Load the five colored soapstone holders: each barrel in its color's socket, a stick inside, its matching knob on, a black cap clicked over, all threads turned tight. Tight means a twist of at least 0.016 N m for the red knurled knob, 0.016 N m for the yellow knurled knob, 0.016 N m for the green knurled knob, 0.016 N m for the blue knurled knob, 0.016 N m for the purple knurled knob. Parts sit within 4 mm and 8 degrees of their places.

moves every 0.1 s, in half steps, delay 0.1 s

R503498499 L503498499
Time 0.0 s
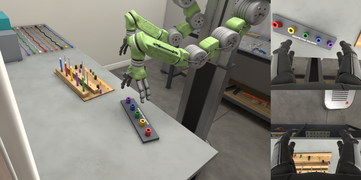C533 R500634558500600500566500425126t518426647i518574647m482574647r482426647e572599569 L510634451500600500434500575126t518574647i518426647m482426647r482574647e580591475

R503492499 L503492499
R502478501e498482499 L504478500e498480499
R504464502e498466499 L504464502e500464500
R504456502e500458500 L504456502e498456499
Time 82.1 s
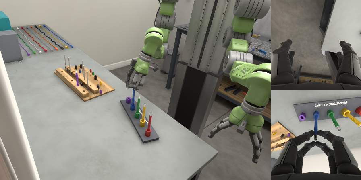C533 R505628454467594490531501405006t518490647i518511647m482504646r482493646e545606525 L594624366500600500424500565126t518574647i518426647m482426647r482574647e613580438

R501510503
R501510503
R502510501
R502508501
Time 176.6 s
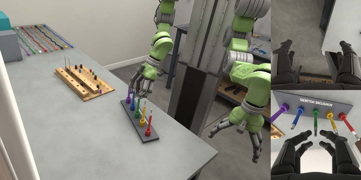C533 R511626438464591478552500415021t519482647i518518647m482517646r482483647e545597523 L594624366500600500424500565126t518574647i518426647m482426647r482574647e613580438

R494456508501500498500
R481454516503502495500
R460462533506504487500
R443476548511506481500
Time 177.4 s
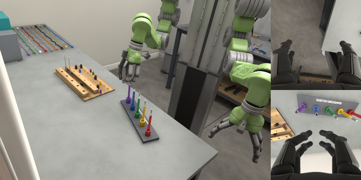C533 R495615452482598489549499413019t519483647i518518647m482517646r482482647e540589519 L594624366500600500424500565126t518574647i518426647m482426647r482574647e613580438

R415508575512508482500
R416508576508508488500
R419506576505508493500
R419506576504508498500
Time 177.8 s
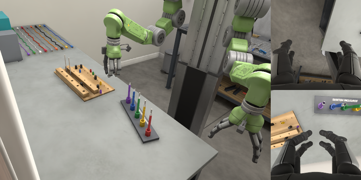C533 R479617466496600498544499410019t519483647i518518647m482517646r482482647e532582518 L594624366500600500424500565126t518574647i518426647m482426647r482574647e613580438

R419506576501508503500
R419506576498508506500
R419504576499506509500
R419504576499506512500
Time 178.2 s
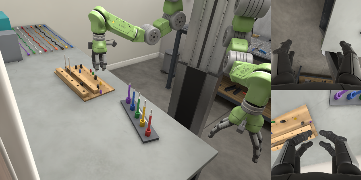C533 R461619482498600498538499407019t519483647i518518647m482517646r482482647e525582519 L594624366500600500424500565126t518574647i518426647m482426647r482574647e613580438

R421504577497508515500
R422502575496508517500
R422502575495508518500
R422502575495508521500
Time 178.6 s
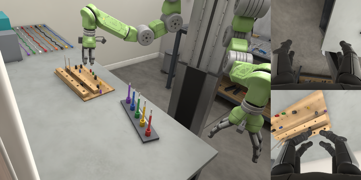C533 R441620501489599495532499405019t519483647i518518647m482517646r482482647e518584523 L594624366500600500424500565126t518574647i518426647m482426647r482574647e613580438

R422504575495508521500
R421504572495508521500
R423504571495508521500
R426504568496508519500
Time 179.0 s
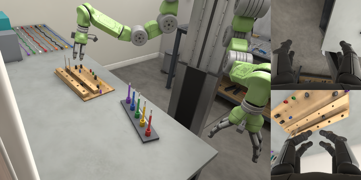C533 R423621517476597492527499404019t519483647i518518647m482517646r482482647e511587528 L594624366500600500424500565126t518574647i518426647m482426647r482574647e613580438

R430506566496508519500
R438508559498506518500
R450512548499504516500
R464514531499504512500
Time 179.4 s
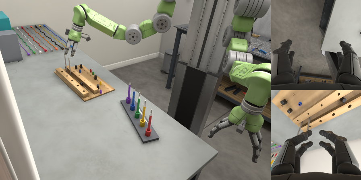C533 R409622531465593491522499402019t519483647i518518647m482517646r482482647e504587533 L594624366500600500424500565126t518574647i518426647m482426647r482574647e613580438

R481516516500504507500
R494512505
R500506500
hold
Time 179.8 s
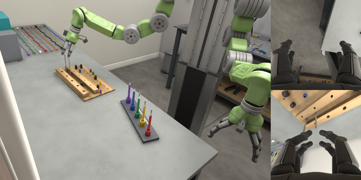C533 R402626537460591492519500402019t519483647i518518647m482517646r482482647e502588535 L594624366500600500424500565126t518574647i518426647m482426647r482574647e613580438

hold
hold
R503498499499500502500
hold
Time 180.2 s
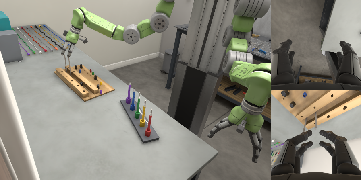C533 R402626537459591492519500402019t519483647i518518647m482517646r482482647e503588535 L594624366500600500424500565126t518574647i518426647m482426647r482574647e613580438

hold
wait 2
R504498498
hold
hold
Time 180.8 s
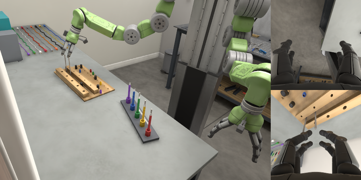C533 R402626537458591491519500402019t519483647i518518647m482517646r482482647e503588535 L594624366500600500424500565126t518574647i518426647m482426647r482574647e613580438

hold
R502506501
R502516501
R503524499
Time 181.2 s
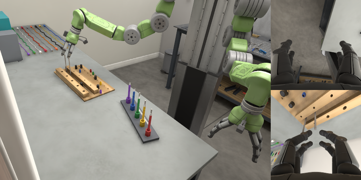C533 R402628537458591492519500402019t519483647i518518647m482517646r482482647e503588535 L594624366500600500424500565126t518574647i518426647m482426647r482574647e613580438

R503528499t500504500i500497500m500498500r500503500
R502524501t500506500i500495500m500495500r500505500
R502516501t500506500i500495500r500505500
Rt500506500i500494500m500495500r500505500
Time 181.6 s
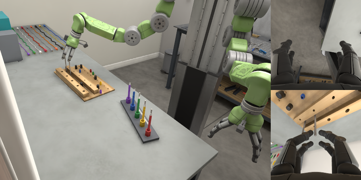C533 R402633536459591491519500402013t519486647i518515647m482516646r482484647e504590534 L594624366500600500424500565126t518574647i518426647m482426647r482574647e613580438

Rt500506500i500494500m500495500r500505500
Rt500506500i500494500m500495500r500505500
Rt500501499i500499499m500495500r500505500
Rm500495500r500506500
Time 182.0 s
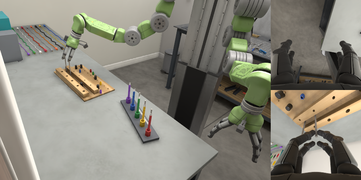C533 R402634536458591491519500402003t519492648i518511648m482509647r482491647e504590534 L594624366500600500424500565126t518574647i518426647m482426647r482574647e613580438

Rt500503499i500496499m500497500r500502500
Rt500508497i500491497m500495497r500505497
Rt500512496i500485495m500490495r500510494
R502496501t500513494i500481491m500487492r500514492
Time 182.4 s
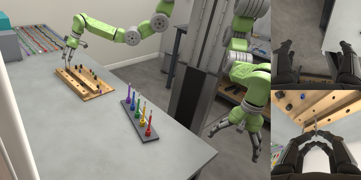C533 R402634536458591491519500402002t519493647i518511647m482506646r482494646e504590534 L594624366500600500424500565126t518574647i518426647m482426647r482574647e613580438

R502486501
R502472501m500488494
R503458499i500482492
R506452499
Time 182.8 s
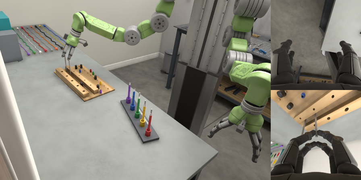C533 R402630536458590491519500402001t519493647i518510647m482506645r482495645e504589534 L594624366500600500424500565126t518574647i518426647m482426647r482574647e613580438

R509458494500498500500
R513464485
R527468465500496500500
R539470447501494498500
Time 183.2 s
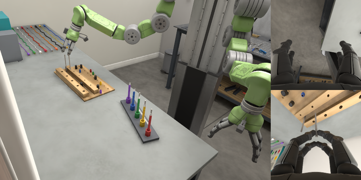C533 R403622535458590491520500402001t519493647i518510647m482506645r482495645e503588534 L594624366500600500424500565126t518574647i518426647m482426647r482574647e613580438

R547472435501494498500
R553474427500494500500
R556474422500492500500
R558474419500490500500
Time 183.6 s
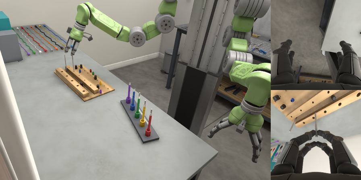C533 R414616519459591490525500403001t519494647i518510647m482506645r482495645e510589529 L594624366500600500424500565126t518574647i518426647m482426647r482574647e613580438

R559476417498490499500
R560476415498492499500
R560476415498492499500
R564476418498490499500
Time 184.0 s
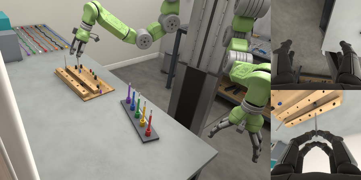C533 R425611503459590487531500405001t519494647i518510647m482506645r482495645e518590524 L594624366500600500424500565126t518574647i518426647m482426647r482574647e613580438

R567476420500490500500
R569476424500492500500
R571476428498492499500
R576478431499492497500
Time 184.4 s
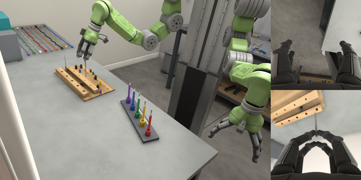C533 R442605483460590485537501407001t519494647i518510647m482506645r482495645e525590521 L594624366500600500424500565126t518574647i518426647m482426647r482574647e613580438

R581478434499492497500
R584478441498490499500
R588478446498490499500
R592478454500492500500
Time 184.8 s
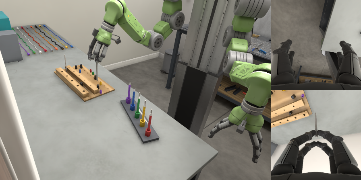C533 R460601468461590482543500410001t519494647i518510647m482506645r482495645e531590519 L594624366500600500424500565126t518574647i518426647m482426647r482574647e613580438

R596478462500494500500e536486510 Le498502499
R599480469499494497500
R597484475499492497500
R595486478498492499500
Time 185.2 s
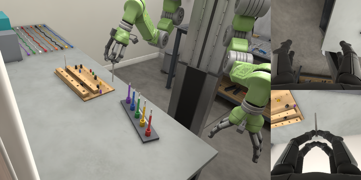C533 R481596460462590480547500412001t519494647i518510647m482506645r482495645e539587521 L594624366500600500424500565126t518574647i518426647m482426647r482574647e613580438

R590488479500494500500
R583492482501494498500
R569498484
R552504487499496497500
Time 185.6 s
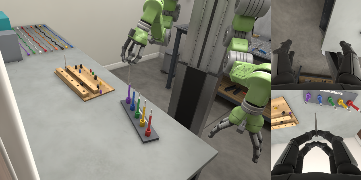C533 R500594455463590479551501414001t519494647i518510647m482506645r482495645e544585525 L594624366500600500424500565126t518574647i518426647m482426647r482574647e613580438

R531510494
R512514501
R503510502
hold
